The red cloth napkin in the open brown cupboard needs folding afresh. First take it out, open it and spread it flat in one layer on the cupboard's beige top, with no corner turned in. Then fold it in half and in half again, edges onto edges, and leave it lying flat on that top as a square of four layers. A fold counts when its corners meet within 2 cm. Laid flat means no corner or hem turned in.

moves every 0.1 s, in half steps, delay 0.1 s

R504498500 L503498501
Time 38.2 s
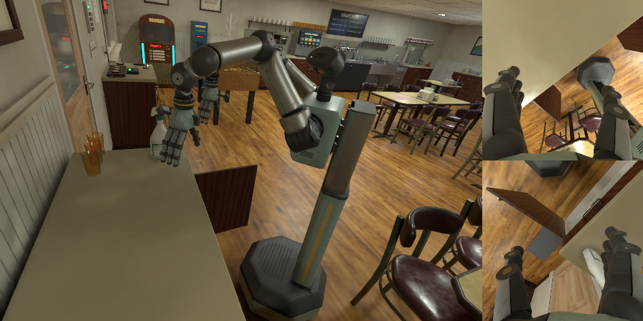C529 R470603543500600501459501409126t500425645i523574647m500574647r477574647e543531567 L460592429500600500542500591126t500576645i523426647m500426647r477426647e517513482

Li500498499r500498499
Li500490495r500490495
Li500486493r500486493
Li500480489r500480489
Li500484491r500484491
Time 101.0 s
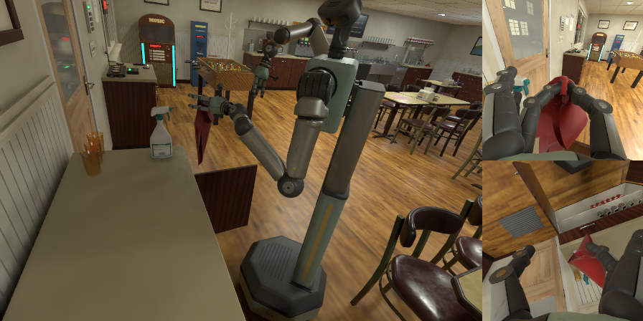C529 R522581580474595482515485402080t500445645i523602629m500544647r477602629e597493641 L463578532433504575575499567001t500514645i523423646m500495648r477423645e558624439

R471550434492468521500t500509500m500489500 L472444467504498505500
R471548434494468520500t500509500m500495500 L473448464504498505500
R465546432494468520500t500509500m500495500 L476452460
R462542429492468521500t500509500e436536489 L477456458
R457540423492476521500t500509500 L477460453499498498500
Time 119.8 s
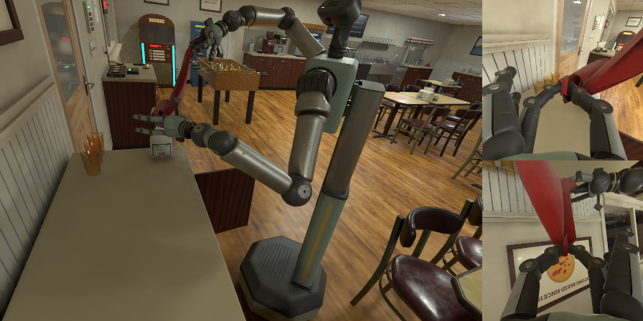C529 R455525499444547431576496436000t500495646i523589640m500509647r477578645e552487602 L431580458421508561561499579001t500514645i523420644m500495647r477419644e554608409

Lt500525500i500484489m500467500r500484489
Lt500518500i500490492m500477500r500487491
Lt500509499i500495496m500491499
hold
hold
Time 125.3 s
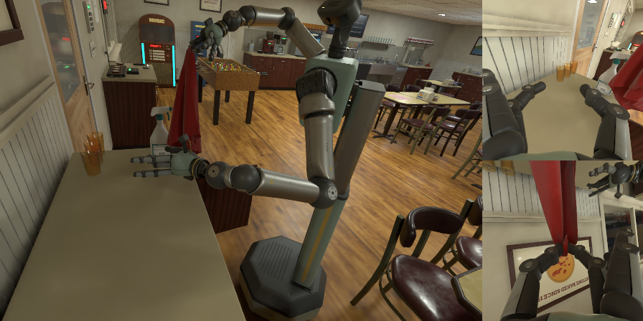C529 R455525499444547431576496436000t500495646i523589640m500509647r477578645e552488602 L442596424415509551551498586055t500538645i523398630m500465646r477398629e573608408

hold
hold
hold
hold
hold
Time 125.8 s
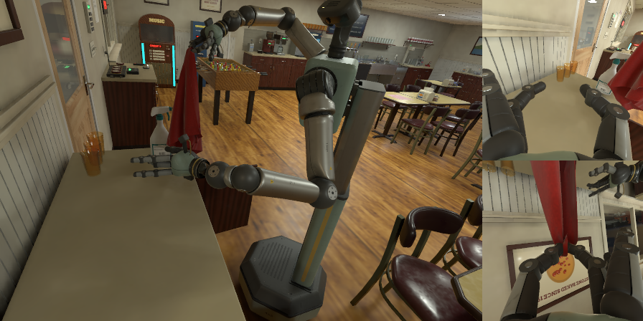C529 R455525499444547431576496436000t500495646i523589640m500509647r477578645e552488602 L442596424415509551551498586055t500538645i523398630m500465646r477398629e573608408

hold
hold
hold
hold
hold
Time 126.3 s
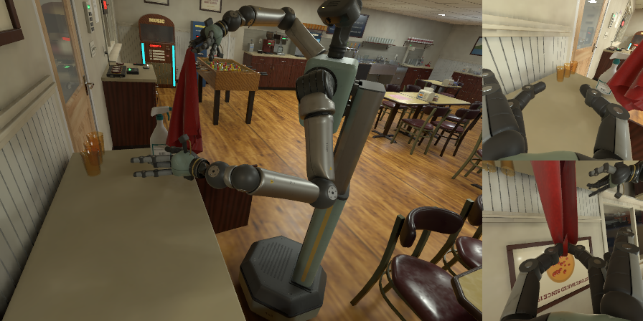C529 R455525499444547431576496436000t500495646i523589640m500509647r477578645e552488602 L442596424415509551551498586055t500538645i523398630m500465646r477398629e573608408

hold
hold
hold
hold
hold
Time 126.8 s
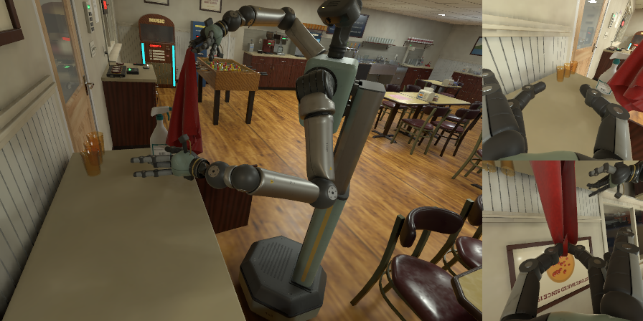C529 R455525499444547431576496436000t500495646i523589640m500509647r477578645e552488602 L442596424415509551551498586055t500538645i523398630m500465646r477398629e573608408

hold
hold
hold
hold
hold
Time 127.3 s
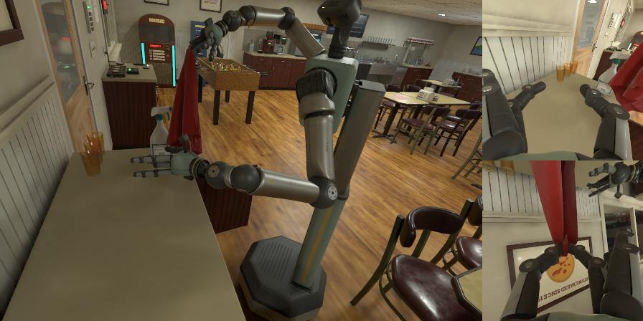C529 R455525499444547431576496436000t500495646i523589640m500509647r477578645e552488602 L442596424415509551551498586055t500538645i523398630m500465646r477398629e573608408

hold
hold
hold
hold
hold
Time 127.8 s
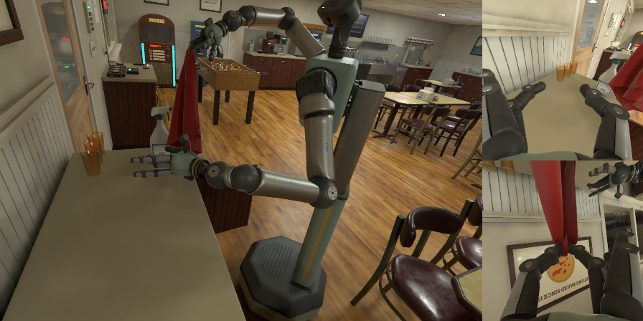C529 R455525499444547431576496436000t500495646i523589640m500509647r477578645e552488602 L442596424415509551551498586055t500538645i523398630m500465646r477398629e573608408

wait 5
L507510516498508501500
L513524534498518501500
L514534546497524499500
L516540556497530499500
L517542558497532499500
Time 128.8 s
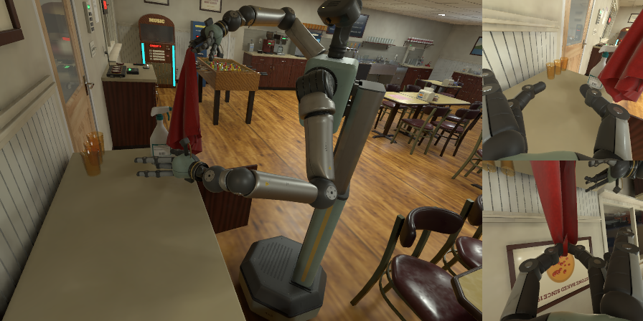C529 R455525499444547431576496436000t500495646i523589640m500509647r477578645e552488602 L444602432423510562563500578055t500538645i523398630m500465646r477398629e572606406

L515542559496532500500
L516542561496532500500
L517540558497530499500e463480477
L515534548497524499500
L512526536497520499500
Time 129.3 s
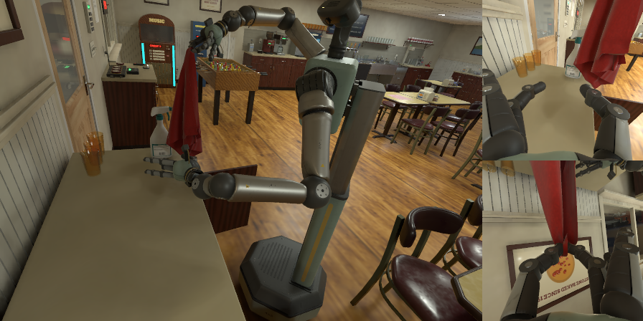C529 R454525499444547431576496436000t500495646i523589640m500509647r477578645e552488602 L448614448444512582582501557055t500538645i523398630m500465646r477398629e565602401

L509512520
hold
hold
L503496501
hold
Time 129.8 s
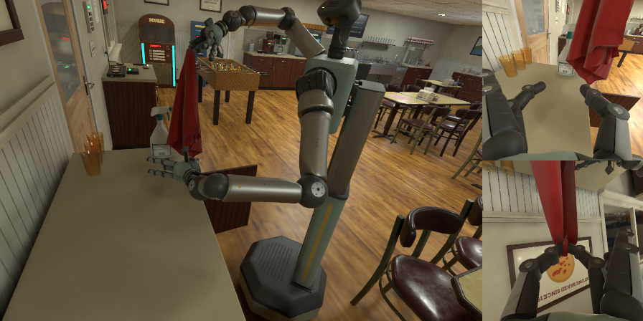C529 R455525499444547431576496436000t500495646i523589640m500509647r477578645e552488602 L449617451449513585586501551055t500538645i523398630m500465646r477398629e561601399

hold
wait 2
R503498503500508500500 L508496507501500502500
R503496503500516500500 L515494513501498502500
R503496503500518500500 L520494515503496501500
R504496505501520502500 L522492519503496503500
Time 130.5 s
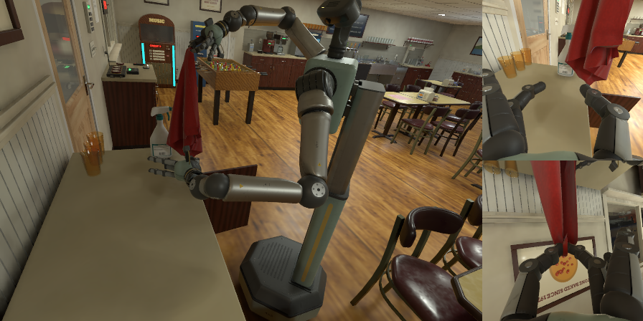C529 R454525499441547435572496431000t500495646i523589640m500509647r477578645e552486601 L450616453448513585586501552055t500538645i523398630m500465646r477398629e563602400

R502496505501522502500 L522492521503498503500
R502496504500522500500 L523494522503498503500
R500496504500522500500 L522494521503496503500
R501498506500522500500 L522492521503496503500
R502498505500522500500e507480466 L522492521503496501500
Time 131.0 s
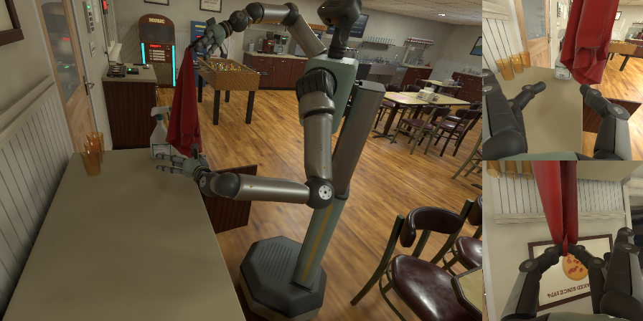C529 R453524500429547447558496419000t500495645i523589640m500509647r477578645e554483597 L455615458445509583584501555055t500538645i523398630m500465646r477398629e570606405

R502496504502522499500 L522492521503496501500
R502496504503522501500 L522492521503496503500
R502496504501522502500 L522492521503496503500
R502498504500522500500 L523492522503496503500
R500496504500522500500 L522492521503496503500
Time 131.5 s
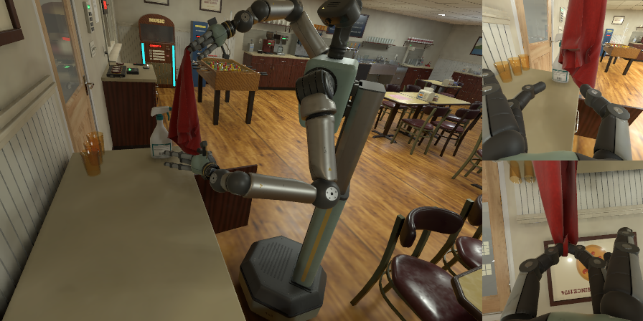C529 R452524502420547463540497408000t500495645i523589640m500509647r477578645e556478588 L460613463442506581582501558055t500538645i523398630m500465646r477398629e578609410

R502496504500522500500 L522494521505496502500
R502496504500522500500 L522494521
R502498504500522500500 L522492521503498503500
R502498504501522502500 L520492520503496503500
R500496504501520502500 L518494516
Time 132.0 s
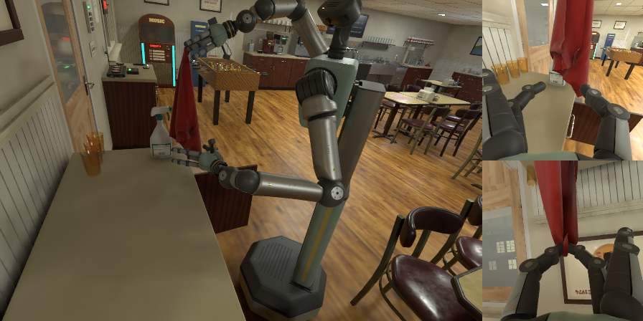C529 R451524503414547480521497402000t500495645i523589640m500509647r477578645e556475578 L465612468439502580580500561055t500538645i523398630m500465646r477398629e585612416

R502496504500516500500 L514496511501498502500
R503498503500510500500 L508496507
hold
R503498503
hold
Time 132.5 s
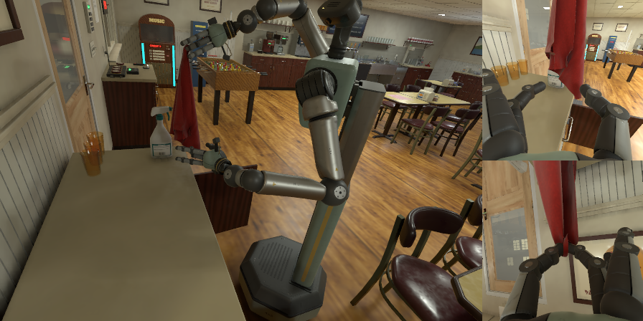C529 R451524503412547491509497400000t500495645i523589640m500509647r477578645e556475571 L468611471438500578578501562055t500538645i523398630m500465646r477398629e588613419

hold
L504498500
hold
hold
hold
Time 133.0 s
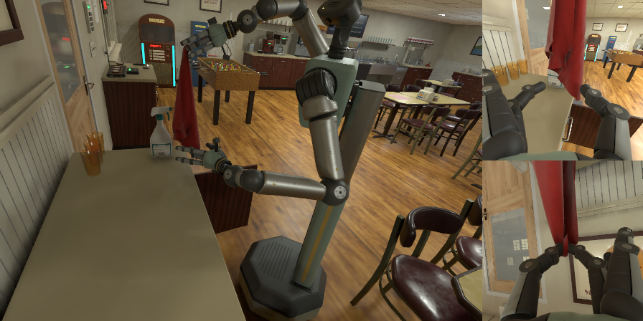C529 R451524504412547491509497400000t500495645i523589640m500509647r477578645e556475571 L468611471438500578578501562055t500538645i523398630m500465646r477398629e588613419

hold
hold
hold
hold
hold
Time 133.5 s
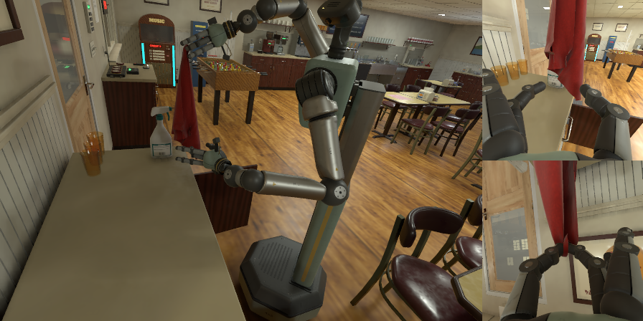C529 R451524504412547491509497400000t500495645i523589640m500509647r477578645e556475571 L468611471438500578578501562055t500538645i523398630m500465646r477398629e588613419

hold
hold
hold
hold
hold
hold
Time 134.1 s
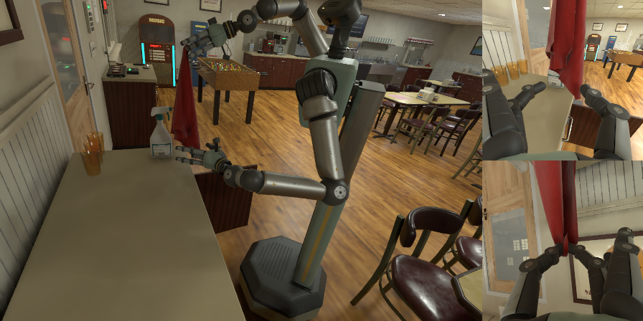C529 R451524504412547491509497400000t500495645i523589640m500509647r477578645e556475571 L468611471438500578578501562055t500538645i523398630m500465646r477398629e588613419

hold
hold
hold
hold
hold
